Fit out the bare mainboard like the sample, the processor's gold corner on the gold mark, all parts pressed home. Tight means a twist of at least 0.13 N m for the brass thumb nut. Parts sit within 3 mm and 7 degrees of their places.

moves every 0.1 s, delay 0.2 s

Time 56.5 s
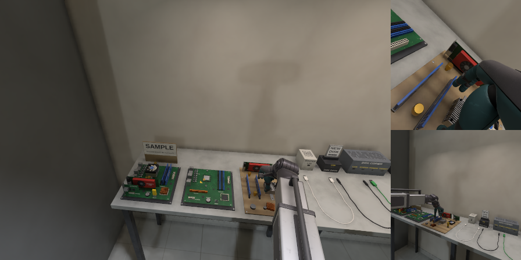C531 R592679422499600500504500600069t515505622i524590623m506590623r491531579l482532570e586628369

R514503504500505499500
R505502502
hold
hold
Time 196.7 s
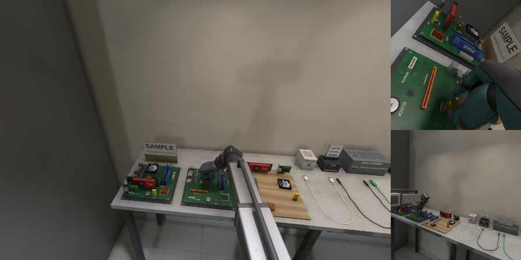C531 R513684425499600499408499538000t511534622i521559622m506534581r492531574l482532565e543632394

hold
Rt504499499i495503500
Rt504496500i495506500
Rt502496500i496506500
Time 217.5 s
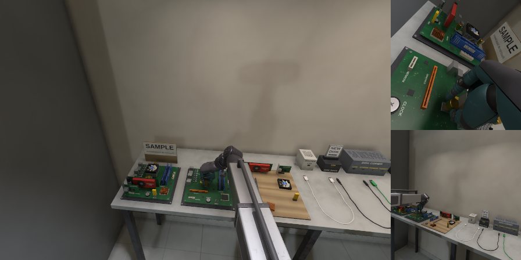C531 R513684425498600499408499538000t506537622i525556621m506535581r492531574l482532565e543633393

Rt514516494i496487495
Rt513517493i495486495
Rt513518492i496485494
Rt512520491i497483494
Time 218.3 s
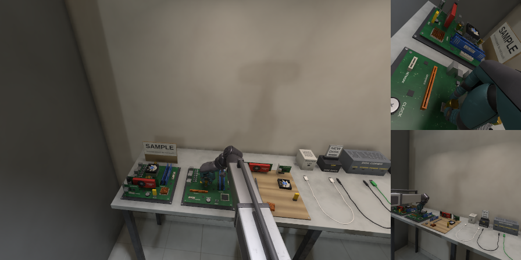C531 R513684425498600499408499538000t517533623i517559622m506534581r492531574l482532565e543632393

Rt501496499i499507500
Rt498497499i500504500
Rt493498500i506502500
Rt487502500i511498499
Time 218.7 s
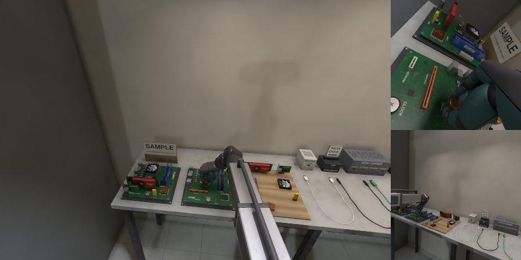C531 R513684425498600499408499538005t518530622i516566623m506534581r492531574l482532565e543633393

Rt487506500i512495500
Rt493508500i507493500
Rt502511499i499489498
Rt510516496i493483495
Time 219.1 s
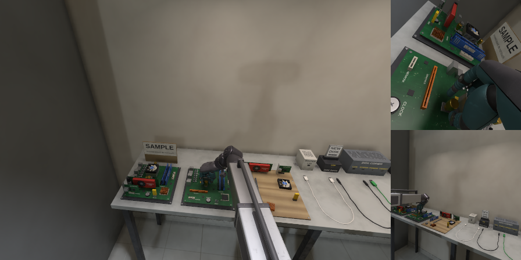C531 R513684425498600499408499538000t504534622i529561623m506534581r492531574l482532565e543633393

Rt513519495i492482494
Rt515513497i495488496
Rt515514496i496489496
Rt515516494
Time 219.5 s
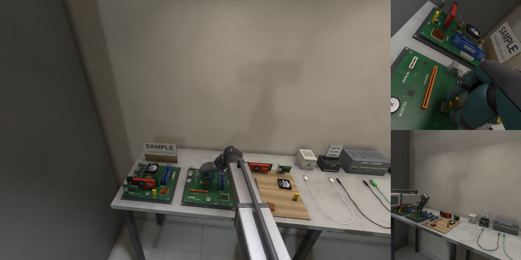C531 R513684425498600499408499538000t506536623i524555621m506535581r492531574l482532565e543633393

Rt514517493i496487495
Rt513518492
Rt513519491i497484494
Rt511520491
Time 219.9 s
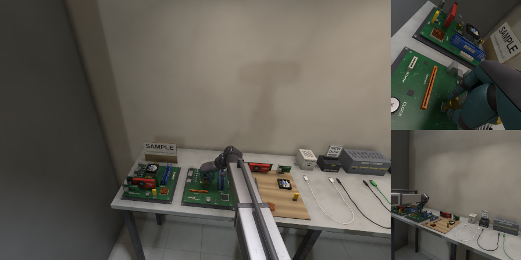C531 R513684425499600499408499538000t511534623i521559622m506534581r492531574l482532565e543632393

hold
hold
Rt502499499i496503500
Rt502496499i496506500
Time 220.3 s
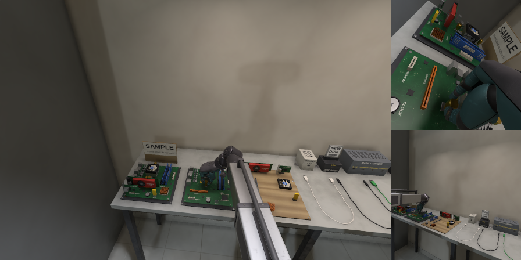C531 R513684425498600499408499538000t516534623i519560622m506534581r492531574l482532565e543632393

Rt500495499i497506500
Rt495497500i503503500
Rt489501500i509500500
Rt487505500i512496500
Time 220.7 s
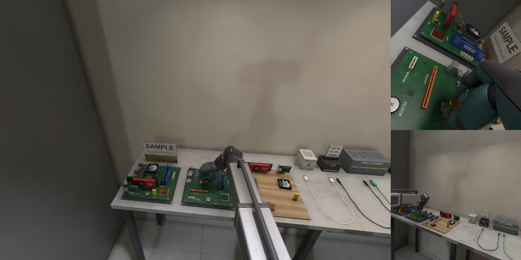C531 R513684425498600499408499538005t516530622i516566622m506534581r492531574l482532565e543633393

Rt490507500i509494500
Rt499509499i503491499
Rt508514498i496486497
Rt513518496i493482494
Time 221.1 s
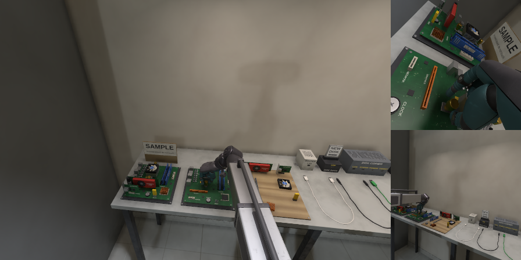C531 R513684425498600499408499538000t504536622i528558622m506535581r492531574l482532565e543633393

Rt515513497i494488496
Rt515513496
Rt515514495i495488496
Rt514516493
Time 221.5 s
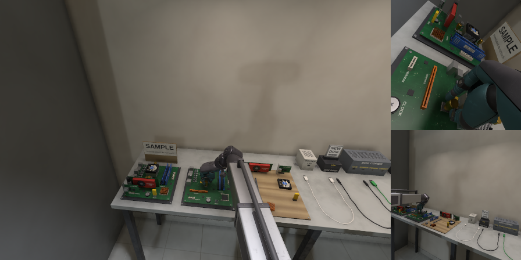C531 R513684425499600499408499538000t507536623i525555621m506535581r492531574l482532565e543632393

Rt514518493i496486495
Rt513519492i495486494
Rt513520491i495485494
hold
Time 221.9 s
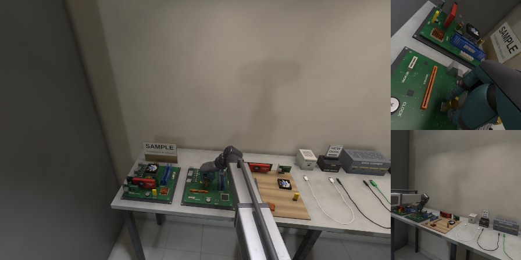C531 R513684425499600499408499538000t510534623i522558622m506534581r492531574l482532565e543632393

hold
Rt501500499i500502500
Rt499496499i499505500
Rt499495499i499505500
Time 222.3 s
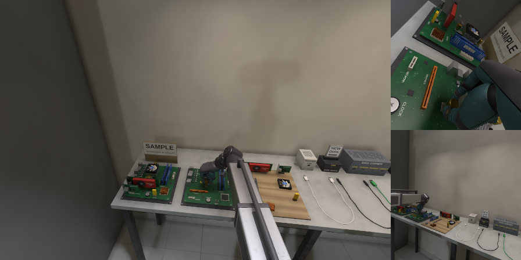C531 R513684425498600499408499538000t519533622i516562622m506534581r492531574l482532565e543633393

Rt497496500i502504500
Rt491499500i507501500
Rt487503500i512497500
Rt487506500i511494500
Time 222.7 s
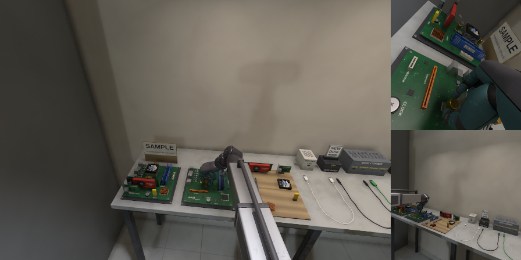C531 R513684425498600499408499538005t512529622i520566622m506534581r492531574l482532565e543633393

Rt494508500i505493500
Rt504512499i497488498
Rt512517496i493483495
Rt513518495i493483494
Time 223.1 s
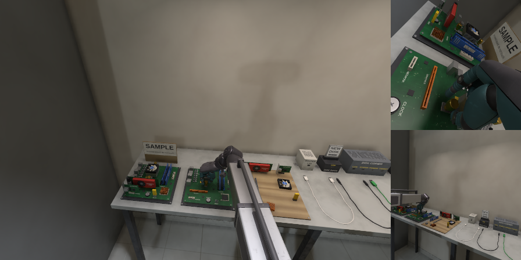C531 R513684425498600499408499538000t505536622i526556621m506535581r492531574l482532565e543633393

Rt515513496i495489496
Rt515514495
Rt515516494
Rt514517493i496487495
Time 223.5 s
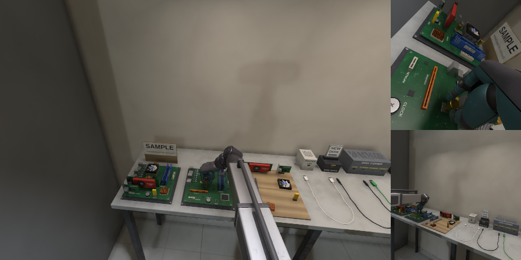C531 R513684425499600499408499538000t507535623i523556621m506535581r492531574l482532565e543633393

Rt513518492i496486494
Rt513519491i497484494
Rt510520491
Rt508521491
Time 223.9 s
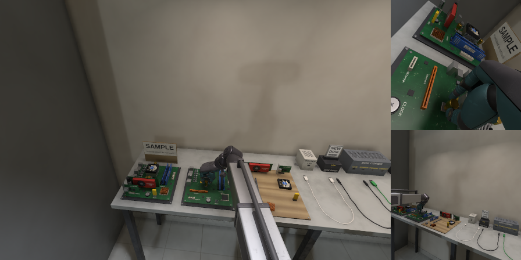C531 R513684425499600499408499538000t516534622i518560622m506534581r492531574l482532565e543633393

hold
Rt500497499i498503500
Rt499495499i497506500
Rt498495500i499505500
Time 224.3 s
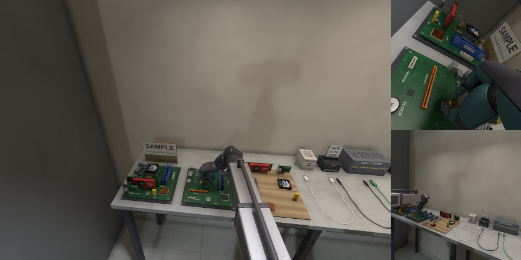C531 R513684425498600499408499538000t519534622i517561622m506534581r492531574l482532565e543633393

Rt493497500i504503500
Rt488501500i510499500
Rt486505500i512495500
Rt491507500i509494500
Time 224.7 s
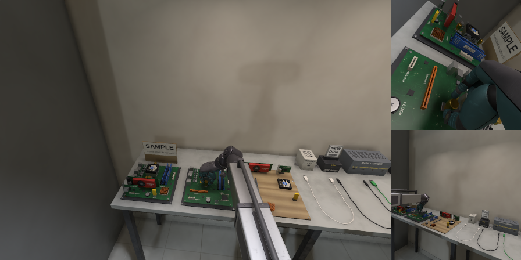C531 R513684425498600499408499538005t512530622i521565622m506534581r492531574l482532565e543633393

Rt500510499i501490498
Rt509515497i494485496
Rt513518495i492482494
Rt515513497i495488496
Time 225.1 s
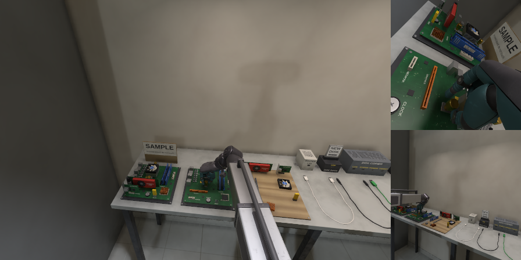C531 R513684425498600499408499538000t505537622i526555621m506535581r492531574l482532565e543633393

Rt515513496
Rt515515495i496489496
Rt514516494i495487495
Rt514517493
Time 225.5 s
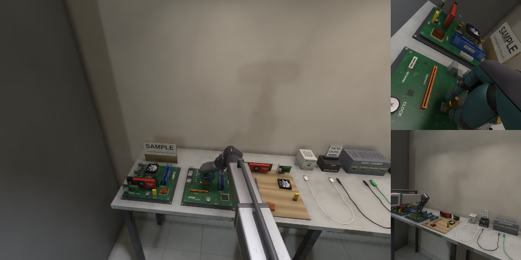C531 R513684425499600499408499538000t508536623i525555621m506535581r492531574l482532565e543632393

Rt514518492i495485494
Rt513520491
hold
Ri502482494
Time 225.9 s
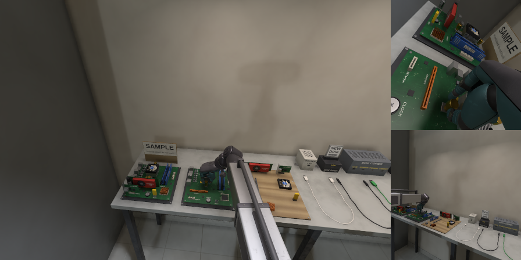C531 R513684425499600499408499538000t515534623i517560622m506534581r492531574l482532565e543632393

Rt501499499i500502500
Rt500496499i499505500
Rt499495499i498505500
Rt495497500i502504500
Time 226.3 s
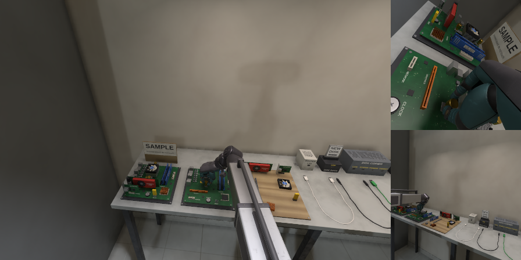C531 R513684425498600499408499538002t518532622i516564622m506534581r492531574l482532565e543633393

Rt490500500i508501500
Rt487504500i512497500
Rt488506500i511494500
Rt496508500i504492500
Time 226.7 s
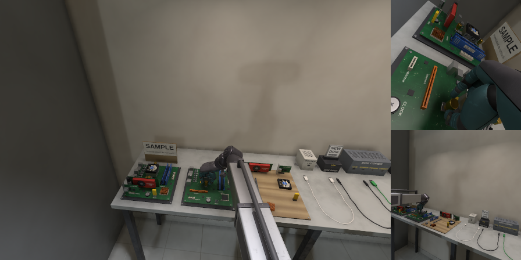C531 R513684425498600499408499538002t506532622i526564622m506534581r492531574l482532565e543633393

Rt506513498i496487497
Rt513518495i492482494
Rt515514497i494487496
hold
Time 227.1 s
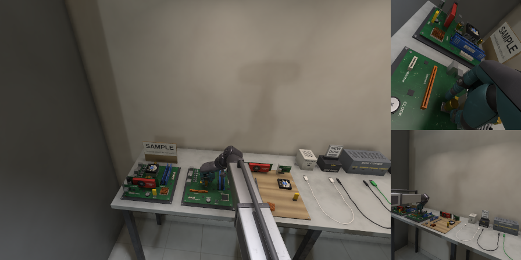C531 R513684425498600499408499538000t506537622i526555621m506535581r492531574l482532565e543633393

Rt514514495
Rt514516494i496487495
Rt514517493i495486495
Rt513518492i495485494
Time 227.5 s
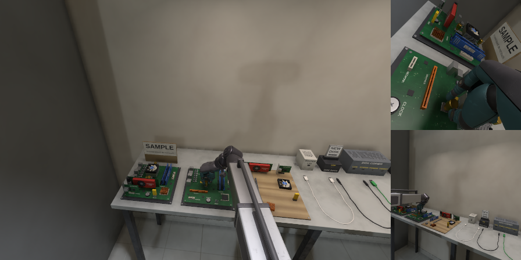C531 R513684425499600499408499538000t509535623i524557622m506535581r492531574l482532565e543632393

Rt512519491
Rt511521491
hold
Rt502500499i498502500
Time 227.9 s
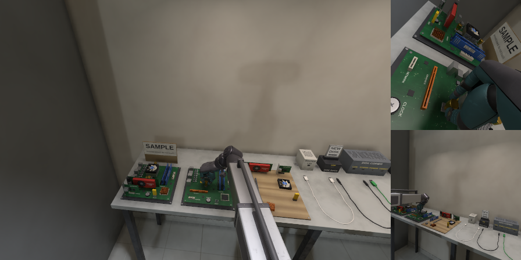C531 R513684425499600499408499538000t515534623i518560622m506534581r492531574l482532565e543632393

Rt501497499i498504500
Rt501495499i498506500
Rt498497500i500504500
Rt493499500i506502500
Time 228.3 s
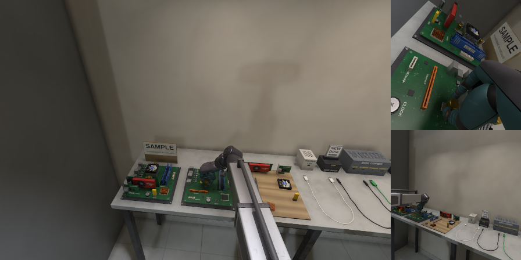C531 R513684425498600499408499538003t518531622i516564622m506534581r492531574l482532565e543633393

Rt488503500i511498500
Rt487506500i512495500
Rt492507500i507493500
Rt502511499i499489499
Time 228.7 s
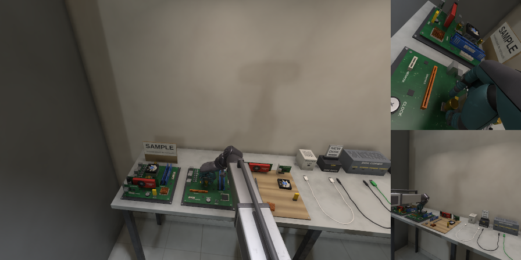C531 R513684425498600499408499538000t505533622i528563622m506534581r492531574l482532565e543633393

Rt510516496i493483495
Rt513519494i492482493
Rt515513497i495488496
Rt515514496i496489496
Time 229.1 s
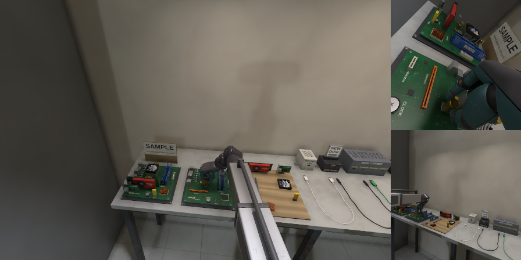C531 R513684425498600499408499538000t505537622i524556621m506535581r492531574l482532565e543633393

Rt515515495
Rt514517493i496486495
Rt513518492
Rt512519491i497484494
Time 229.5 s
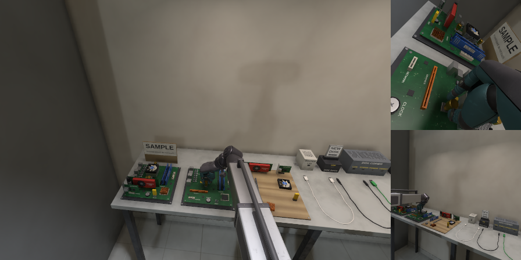C531 R513684425499600499408499538000t510534623i522557622m506535581r492531574l482532565e543632393

Rt512521491
hold
Rt509521491
Rt502499499i497503500
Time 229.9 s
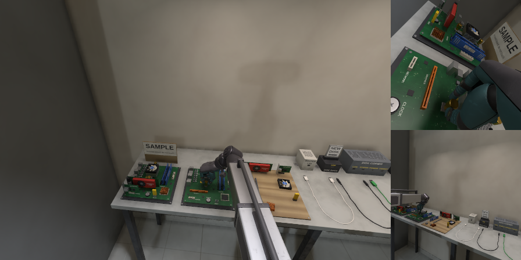C531 R513684425498600499408499538000t516534623i519560622m506534581r492531574l482532565e543632393

Rt502496499i497506500
Rt500495499i497506500
Rt495497500i503503500
Rt489501500i509499500
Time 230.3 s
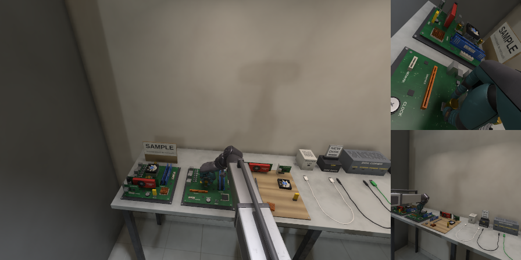C531 R513684425498600499408499538004t518531622i516565622m506534581r492531574l482532565e543633393

Rt486505500i512496500
Rt490507500i510494500
Rt499509499i503491499
Rt508514498i495486497
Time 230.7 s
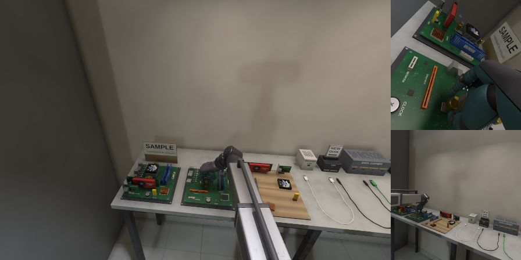C531 R513684425498600499408499538000t504534622i528562622m506534581r492531574l482532565e543633393

Rt513518495i492482494
Rt515513497i494488496
Rt515514496
Rt515515495
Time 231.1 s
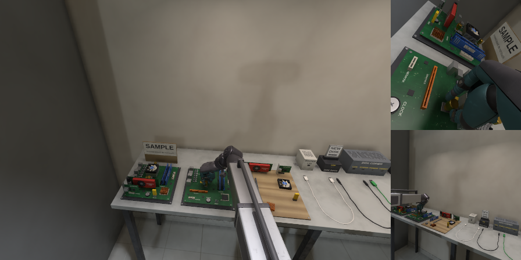C531 R513684425498600499408499538000t506536622i525555621m506535581r492531574l482532565e543633393

Rt515516493i496488495
Rt515517493i496486495
Rt514519492
Rt511520491i497483494
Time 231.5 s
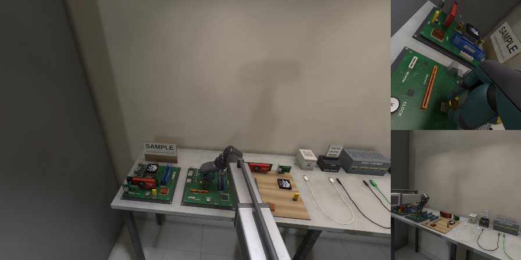C531 R513684425499600499408499538000t511535623i523558622m506535581r492531574l482532565e543632393

hold
hold
Rt504500499i495503500
Rt504497499i495506500
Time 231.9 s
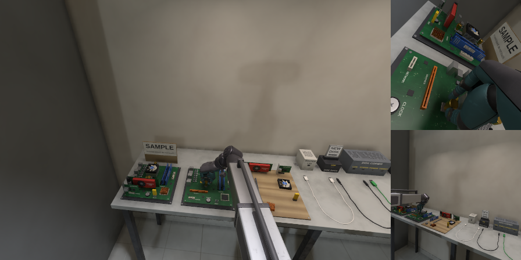C531 R513684425498600499408499538000t513534623i520559622m506534581r492531574l482532565e543633393

Rt504496499i496507500
Rt499497500i501504500
Rt492499500i507501500
Rt487503500i511497499
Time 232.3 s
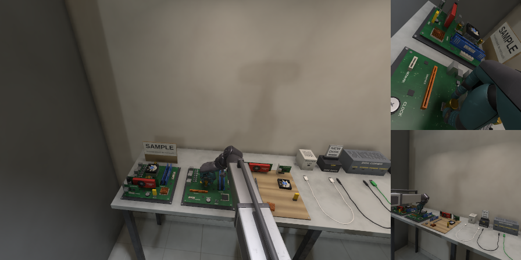C531 R513684425498600499408499538005t517530622i516565623m506534581r492531574l482532565e543633393

Rt487506500i511495500
Rt494508499i505493499
Rt504512499i498488498
Rt512517496i493483495
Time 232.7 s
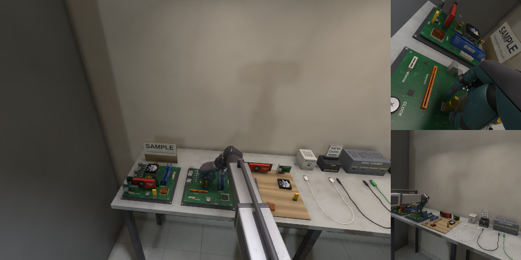C531 R513684425498600499408499538000t503534622i528561622m506534581r492531574l482532565e543633393

Rt513518495i493483494
Rt515513496i495489496
Rt515514496i496489496
Rt515515494
